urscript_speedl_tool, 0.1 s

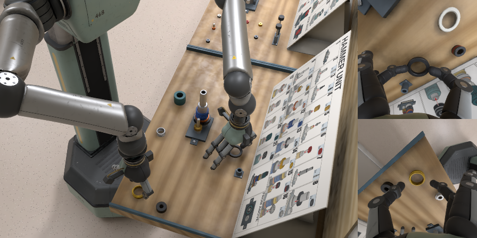R -125 1104 629, 0 100 1, -62 -1 79, 54, tips 0 -37 145, 23 98 133, 0 35 147, -23 103 129. L 174 1128 770, 0 100 0, 89 0 46, 40, tips 0 32 130, 23 -93 137, 0 -26 131, -23 -92 137. Camera 1945, 0 78 62, 100 0 0

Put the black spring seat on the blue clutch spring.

speedl(in_tool([0.000, 0.000, 0.000, 0.00, 0.00, 0.00]), a=5) # right
rq_move(145) # right
set_thumb([0.000, 0.000, 0.000]) # right
set_index([0.000, 0.000, 0.000]) # right
set_middle([0.000, 0.000, 0.000]) # right
set_ring([0.000, 0.000, 0.000]) # right
speedl(in_tool([0.063, -0.018, -0.182, 0.00, 0.00, 0.10]), a=5) # left
rq_move(205) # left
set_thumb([0.000, 0.000, 0.000]) # left
set_index([0.000, 0.000, 0.000]) # left
set_middle([0.000, 0.000, 0.000]) # left
set_ring([0.000, 0.000, 0.000]) # left
